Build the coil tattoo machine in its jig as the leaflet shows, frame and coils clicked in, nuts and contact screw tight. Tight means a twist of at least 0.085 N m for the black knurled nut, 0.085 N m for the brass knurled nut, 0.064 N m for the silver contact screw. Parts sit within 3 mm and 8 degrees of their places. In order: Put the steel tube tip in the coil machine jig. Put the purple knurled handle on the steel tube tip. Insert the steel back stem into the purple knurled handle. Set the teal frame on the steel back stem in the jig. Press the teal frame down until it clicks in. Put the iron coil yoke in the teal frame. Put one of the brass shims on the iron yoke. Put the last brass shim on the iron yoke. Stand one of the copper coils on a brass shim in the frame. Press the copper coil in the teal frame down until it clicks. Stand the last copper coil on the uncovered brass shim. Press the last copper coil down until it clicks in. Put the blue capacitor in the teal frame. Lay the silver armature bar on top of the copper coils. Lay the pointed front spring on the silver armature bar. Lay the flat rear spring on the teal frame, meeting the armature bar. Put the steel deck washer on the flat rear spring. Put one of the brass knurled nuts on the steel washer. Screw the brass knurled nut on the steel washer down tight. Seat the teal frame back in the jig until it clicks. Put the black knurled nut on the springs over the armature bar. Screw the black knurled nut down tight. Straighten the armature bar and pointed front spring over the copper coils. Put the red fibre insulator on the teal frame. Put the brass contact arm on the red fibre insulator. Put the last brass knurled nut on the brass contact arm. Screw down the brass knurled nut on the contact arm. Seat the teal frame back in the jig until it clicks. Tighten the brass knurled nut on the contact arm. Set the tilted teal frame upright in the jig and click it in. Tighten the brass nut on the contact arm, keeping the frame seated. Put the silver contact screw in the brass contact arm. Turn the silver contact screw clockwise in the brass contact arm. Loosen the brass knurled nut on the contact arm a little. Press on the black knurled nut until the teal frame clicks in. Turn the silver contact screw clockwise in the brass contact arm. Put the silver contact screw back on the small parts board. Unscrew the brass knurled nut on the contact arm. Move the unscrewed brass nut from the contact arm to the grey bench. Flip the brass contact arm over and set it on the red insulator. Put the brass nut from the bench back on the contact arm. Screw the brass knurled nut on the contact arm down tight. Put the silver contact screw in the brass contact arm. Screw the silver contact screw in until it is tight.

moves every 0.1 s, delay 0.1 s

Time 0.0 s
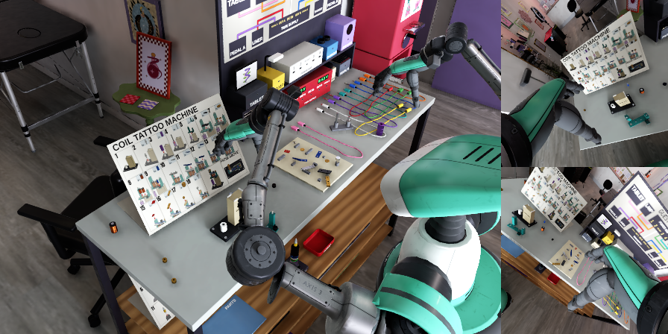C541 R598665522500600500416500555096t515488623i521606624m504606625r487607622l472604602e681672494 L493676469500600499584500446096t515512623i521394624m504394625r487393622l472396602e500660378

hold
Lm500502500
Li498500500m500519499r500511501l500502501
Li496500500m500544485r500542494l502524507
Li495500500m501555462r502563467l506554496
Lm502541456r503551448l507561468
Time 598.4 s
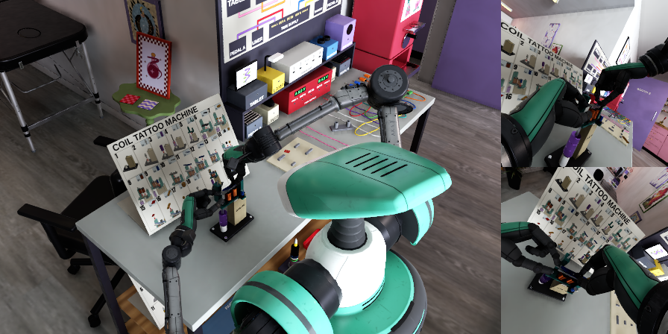C541 R486717493497600503430496571000t515536624i516557625m507545563r490543556l478542551e583644499 L475723480578516560547549426001t515465625i516441625m507456574r490460566l478461560e465746354

hold
hold
R500500500
hold
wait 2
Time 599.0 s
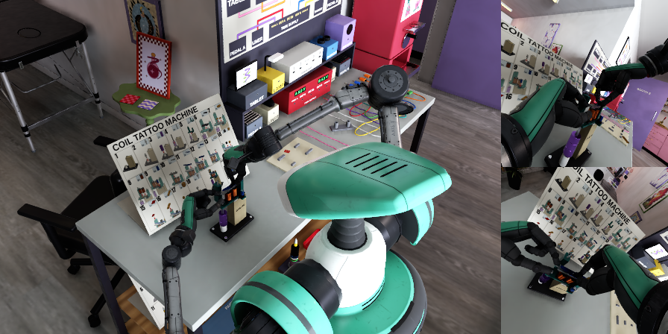C541 R486717493497600503430496571000t517537624i516556625m507545563r490543556l478542551e584645499 L475723480578516560547549426001t515465625i516441625m507456574r490460566l478461560e465746354

hold
Rt503517492i504480490
Rt504515492i504481490
hold
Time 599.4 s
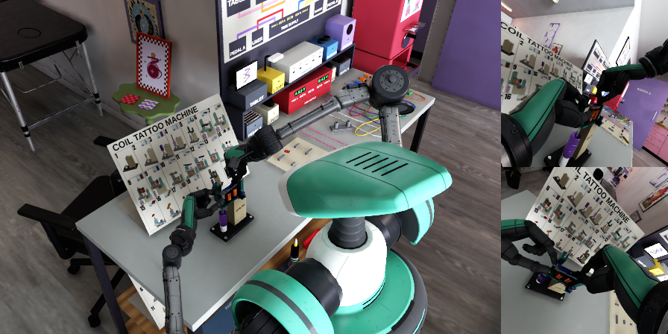C541 R487717494497600503430496572000t513548620i517552624m507545563r490543556l478542551e584645500 L475723480578516560547549426001t515465625i516442625m507456574r490460566l478461560e465746354

R498499495t505508495i504486493m500500501r500500501l500499501
Rt504494500i502499499m499501504r500497503
Rt501478504i497512502m500497508r500497506l501497505
Rt499473506i490516503m500499508r500499505l501499505
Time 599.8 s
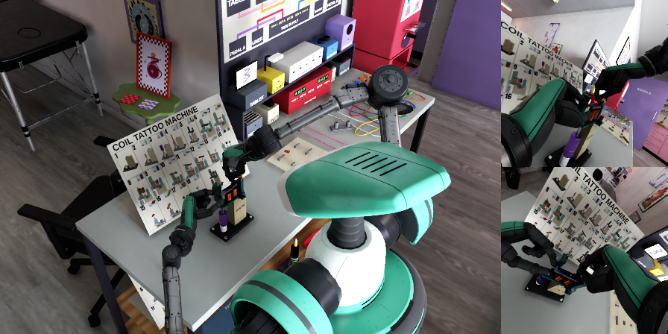C541 R486717494497600503430496572000t515552617i526552624m507545564r490542557l478541552e583645500 L475723480578516560547549426001t515465625i516442625m507456574r490460566l478461560e465746353

Rt501471508m500500506r500500504l501499504
Rt503471509i497505501m500500504r500500502
Rt505475507i499500500r500500502l500500502
Rt502497501r500500502l500500502
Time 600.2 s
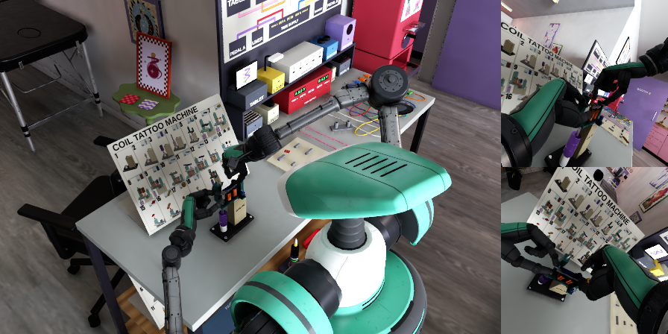C541 R486716493497600503430496571015t514526623i516568627m506544573r490540563l479539557e583644499 L475723480578516560547549426001t515465625i516442625m507456574r490460566l478461560e465746353

Rt500507499r500500502
Rt499510499r500500502l500500501
Rt499507499i499499499
hold
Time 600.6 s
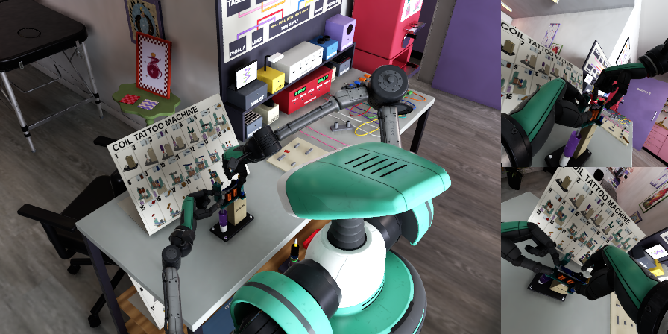C541 R486717493497600503430496571014t515526624i516567627m507543574r490540566l478539559e583644499 L475723480578516560547549426001t515465625i516441625m507456574r490460566l478461560e465746353

Rt500502500i499500500
R500500499500499500500i500499500
R498499498500495500500t500499500i500498500
R497499497500492500500t501507498i502490497m500500499r500500499l501500499
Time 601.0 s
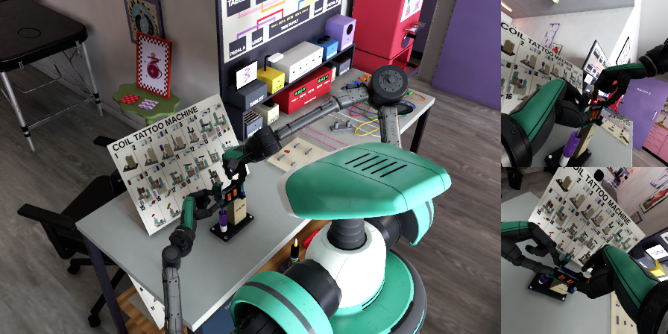C541 R486717493497600503429496571011t515529624i515566626m507543574r490540566l478539559e583645499 L475723480578516560547549426001t515465625i516441625m507456574r490460566l478461560e465746354

R498499497500489500500t500502500i500500501m499500500r499500500l501500501
R499500498499488500500t500504499i500496499r500500499l501500500
R500500499499488500500t500509498i501491497m500500497r500500497l500500498
R500500500500488500500t500499501i500502500m500500501r500500501l500499500
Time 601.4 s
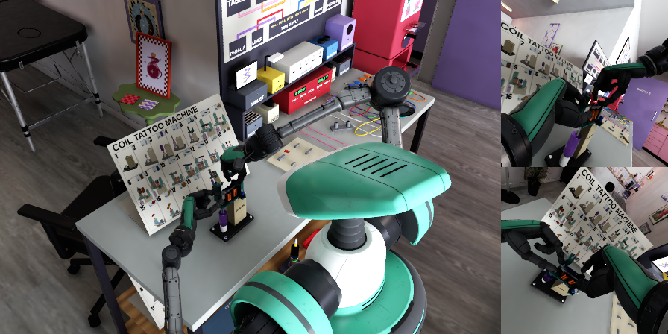C541 R485717492497600502419496559004t515532623i516561626m506543574r490540565l479539559e585646501 L475723480578516560547549426001t515465625i516441625m507456574r490460566l478461560e465746354

R500499499500487500500m500500501r500500501l500500501
R500499499500487500500t500496501i499506501r500500502
R499499499500488500500i500502500
R499500500500488500500t500499500
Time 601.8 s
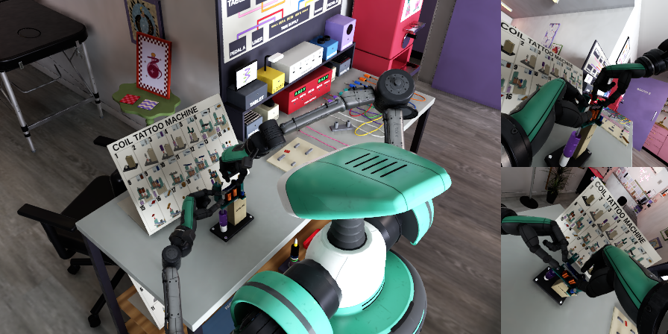C541 R485717491497600501409496542008t515530624i515564626m506543574r490540566l479539560e589650502 L475723480578516560547549426001t515465625i516441625m507456574r490460566l478461560e465746354

R499499500500488501500i500499500
R500500499499488501500t500501500
R500500499499488500500
R500500499500488500500
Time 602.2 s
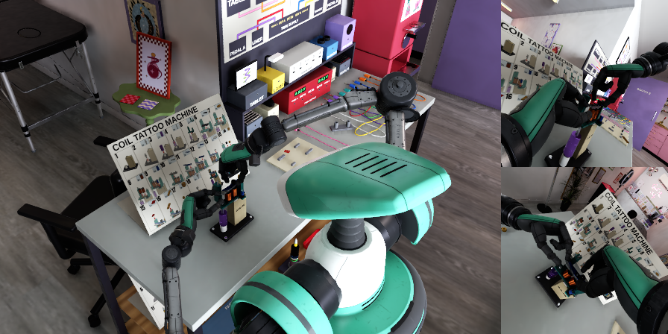C541 R484717491496600500404496528008t515530624i516563626m506543574r490540566l479539560e591652503 L475723480578516560547549426001t515465625i516441625m507456574r490460566l478461560e465746354

R499499499500490500500
R499499499500493500500
R500500500500499500500
R500500500500504500500
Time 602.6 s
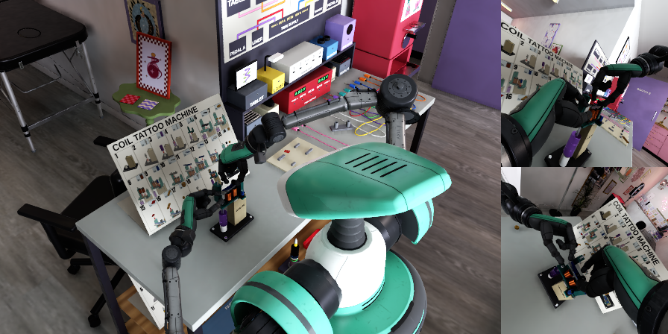C541 R484716491496600500401496516007t515531624i516563626m506543574r490540566l479539560e592654504 L475723480578516560547549426001t515465625i516441625m507456574r490460566l478461560e465746354

hold
hold
hold
R500492500t500498500i500502500 L493496492t500503500i499497500
R500485500 L485492483
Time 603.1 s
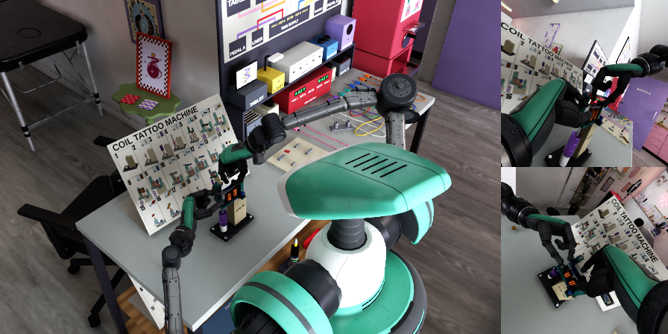C541 R484716491496600500402496520007t515531624i516563626m506543574r490540566l479539560e592653504 L475723480578516560547549426001t515465625i516441625m507456574r490460566l478461560e465746354

R500479499 L479490476i500497500
R500480499i499501500 L480490476
R500487500 L487493484
hold
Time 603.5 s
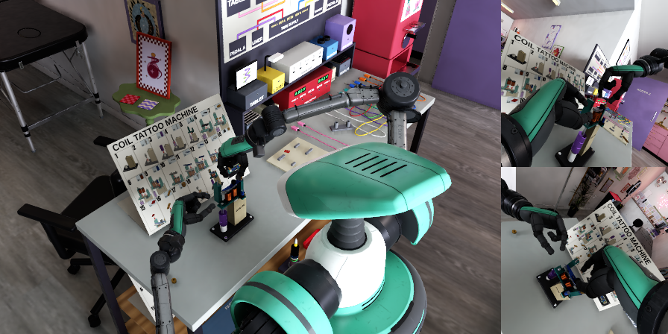C541 R484709491496600500402496520010t515529624i515565626m506543574r490540566l479539560e593651503 L467719471578516560547549426006t514468625i516438625m507456574r490460566l478461560e463744346

hold
L500500501
hold
R502496501500501500500 L500493499t500502500i499498500
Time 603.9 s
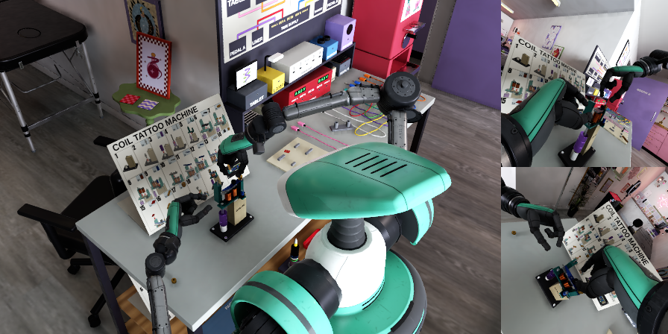C541 R484709491496600500402496520010t515529624i515565626m506543574r490540566l479539560e593651503 L466719470578516560547549426006t514468625i516438625m507456574r490460566l478461560e463744346

R506489506500502500500 L500482500
R512482515500505499500 L500468500e483485499
R520479524499509499500 L501457500t501501500i500499500e477478499
R525478532499511499500 L501449500e474473500
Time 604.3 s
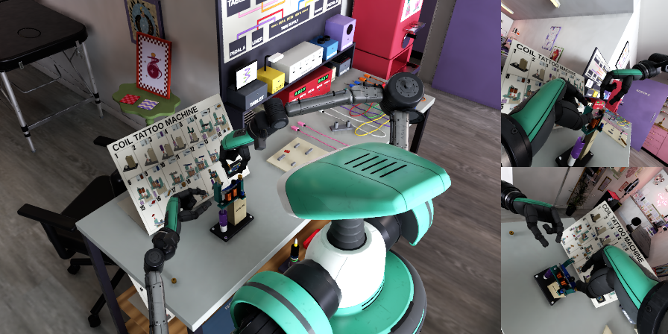C541 R486705494496600500403496524010t515529624i515565626m506543574r490540566l479539560e596652502 L466713470578516560547549426008t514470625i515437625m507456574r490460566l478461560e460741346

R528477535499512498500 L501445500e473470503
R529476537500513498500 L502450502498499501500e471463500
R529476537500513498500 L505461504494496502500
R527477534500512498500 L507474506490493504500
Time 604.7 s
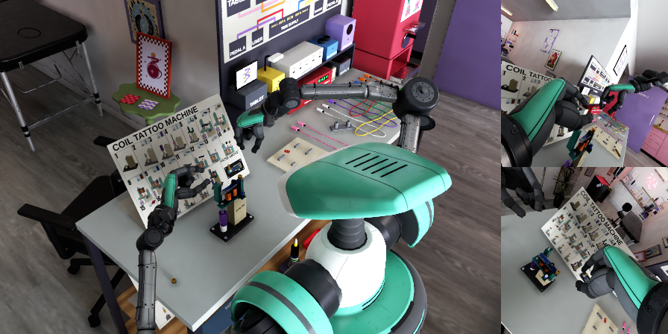C541 R497696507498600499408498539010t515529624i515565626m506543574r490540566l479539560e605655502 L466692471578517560547548426009t515470625i515436625m507456574r490460566l478461560e449729347

R525479530499510498500e511507499 L508483505487491506500
R518485521500508498500e506505500 L507489504486490506500
R509493511500504499500 L506492504485490506500
L506494507485489506500
